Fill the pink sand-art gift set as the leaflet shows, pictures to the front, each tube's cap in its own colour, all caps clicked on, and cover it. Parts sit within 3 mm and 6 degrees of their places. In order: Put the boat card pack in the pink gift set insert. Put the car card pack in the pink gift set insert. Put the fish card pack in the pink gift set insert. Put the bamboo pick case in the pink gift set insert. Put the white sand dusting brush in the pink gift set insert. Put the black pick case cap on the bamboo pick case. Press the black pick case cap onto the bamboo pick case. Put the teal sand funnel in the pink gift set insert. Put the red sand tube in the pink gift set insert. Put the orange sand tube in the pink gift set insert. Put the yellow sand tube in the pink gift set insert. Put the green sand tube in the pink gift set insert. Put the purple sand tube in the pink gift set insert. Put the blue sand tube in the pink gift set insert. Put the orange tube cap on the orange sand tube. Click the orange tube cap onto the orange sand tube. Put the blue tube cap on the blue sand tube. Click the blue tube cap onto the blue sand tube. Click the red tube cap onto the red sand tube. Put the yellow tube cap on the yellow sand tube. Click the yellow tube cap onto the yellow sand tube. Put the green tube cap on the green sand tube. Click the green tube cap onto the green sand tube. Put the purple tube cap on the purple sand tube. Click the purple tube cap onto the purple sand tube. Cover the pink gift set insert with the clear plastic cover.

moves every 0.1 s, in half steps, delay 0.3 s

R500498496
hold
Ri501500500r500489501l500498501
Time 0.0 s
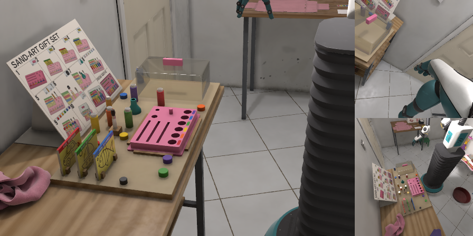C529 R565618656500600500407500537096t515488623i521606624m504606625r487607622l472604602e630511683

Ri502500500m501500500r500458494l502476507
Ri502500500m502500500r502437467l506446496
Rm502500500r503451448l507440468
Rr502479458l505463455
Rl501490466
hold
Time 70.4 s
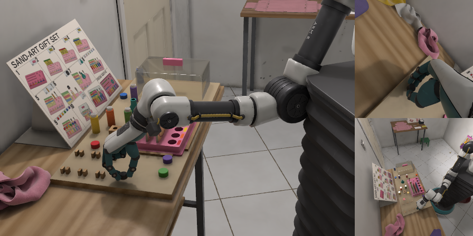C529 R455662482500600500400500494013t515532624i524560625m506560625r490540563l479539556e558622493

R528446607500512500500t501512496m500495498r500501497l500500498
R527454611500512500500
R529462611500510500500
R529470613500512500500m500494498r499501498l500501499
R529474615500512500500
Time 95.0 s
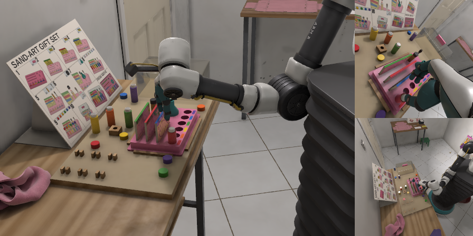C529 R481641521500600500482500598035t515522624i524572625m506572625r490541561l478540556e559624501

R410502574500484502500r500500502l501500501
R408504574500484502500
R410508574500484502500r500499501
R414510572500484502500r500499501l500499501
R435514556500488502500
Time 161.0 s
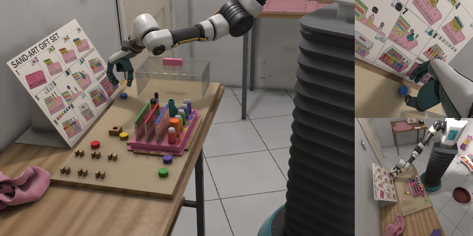C529 R444655604500600500410500543037t515521624i524572625m507573625r490540566l479539560e544609619

R504536500500502500500
R504542500t500501500
R504538500t501505500i499498500m499499500r500500499l500500499
R502528500t500505500i500495500m499496500r500499500l500500499
R502514500500500502500t500505500r500500501l500499500
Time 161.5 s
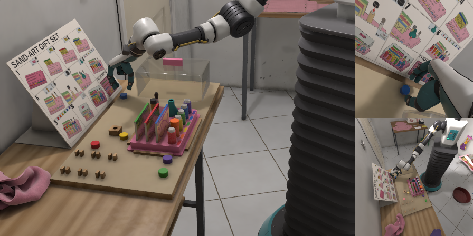C529 R444660604500600500410500543037t515521624i524572625m507573625r490540566l479539560e544609618

Rt500504500i500495500m500496500r500500501l500500501
Rt500504500i500495500m500496500
Rt500504500i500495500m500496500
Rt500504500i500495500m500496500
Rt500499500i499500500m500496501
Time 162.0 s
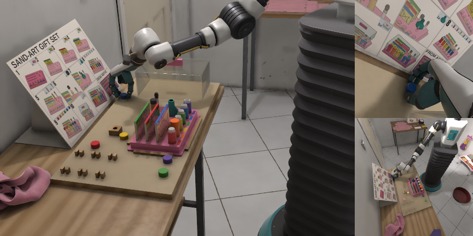C529 R444667604500600500410500544026t515527624i524567625m506569625r490540566l479539560e544609615

Rt500502499i499498499m501500500l500500499
Rt501508498i499495499m500499499r500500498l500500498
Rt501513497i500493499m500497498r500500497l501500497
R504486500t501510498i500495499r500500497
R504468500t501510498i499494498r500500497l501501497
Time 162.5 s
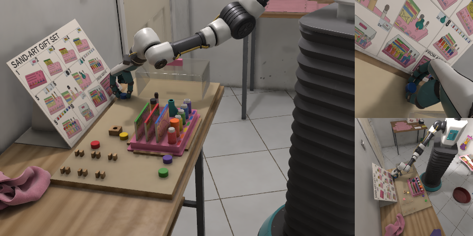C529 R444666604500600500410500544022t515528625i523564626m506564626r490540566l479539560e544609615

R512442490500496500500m500496499r500500497
R527418475500492500500r500500497l500500498
R547412455500484500500t501511497r500500497l500500498
R563420437500480500500t501512496i499493498m500495498l500500498
R576436426500476500500t502513496r500501497l500501498
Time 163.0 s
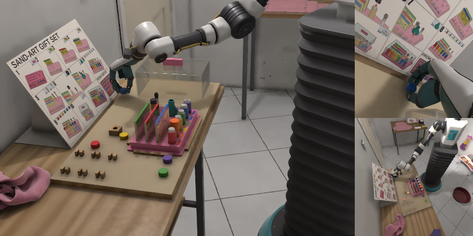C529 R445659603500600500409500542019t515530625i524563626m506565625r490540561l479540555e545610617

R580450420500476500500l500501498
R582460416500476500500
R584468414500476500500r500501499l500501499
R586476412500476498500
R588482410500476498500
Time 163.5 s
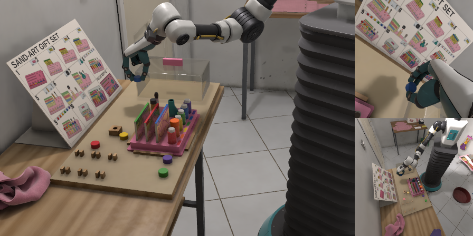C529 R461643587499600500403499526019t515530624i524563626m506564625r490541558l478541552e552616621

R586490412500476500500r499501499l500500499
R586498414500476500500
R582510418500478500500
R576524424500480500500
R557536441500486500500
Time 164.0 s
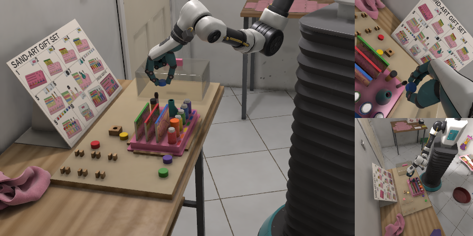C529 R480639567499600500400499508019t515530624i524563626m506564625r490542557l478542551e566624607

R533540465500492500500
R514530486
R506516498
hold
hold
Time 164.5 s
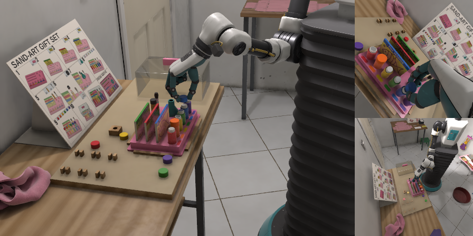C529 R495646551498600500400498493019t515530624i524563626m506564625r490542556l478542551e582627594

hold
R502496498
hold
R500496498
hold
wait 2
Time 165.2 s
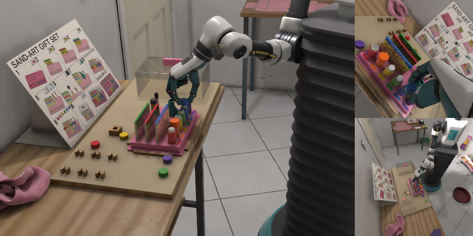C529 R496648551499600500400499493019t515530624i524563626m506564625r490542556l478542551e583627595

R504504500
R504512502
R504514502
R502512500t501509497i499495498m500496498r500501500
Rt500503499i500498499m500499499
Rt500499500i500501500m500501500r500499500
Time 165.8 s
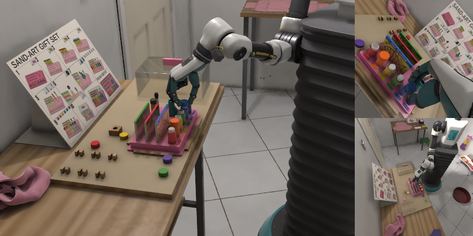C529 R496649551499600500400499493019t515530624i524563626m506564625r490542556l478542551e584627595

Rt500497500i500503500m500503500r500499500
R504496500t500496500i500504500m500504500
R504484500500500498500
R504468500t500505500i499495500m500496501r500498510l501498509
R502470500500500498500t500505500i499495500m500496501
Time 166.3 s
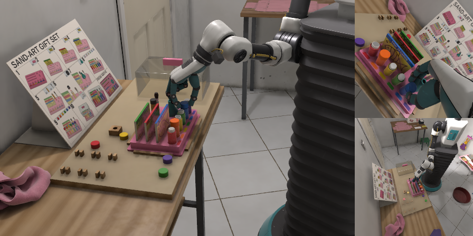C529 R496651551498600500400498493024t515527624i524565625m506567625r490542556l478542551e584628595

Ri499494500m500496500
Rt500504500i500495500m500494500l500500502
R502498500i500495500
R502500500t500503500i500494500m500495500
R502502500t500504500i500494500m500494500
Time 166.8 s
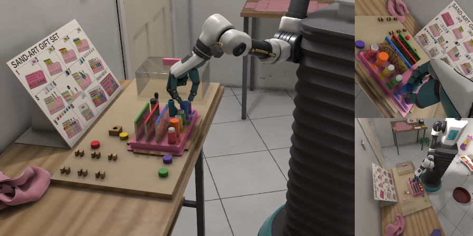C529 R496647551500600500400500493017t515530624i523561626m506564625r490540566l479539559e583627595

R502508498i500494500m500494500
R502514498t500504501i500495500m500494500
R504524500t500504501m500495500
R506530500t500496500i500508500m500508500
R506518500t500492499i502515499m500514500
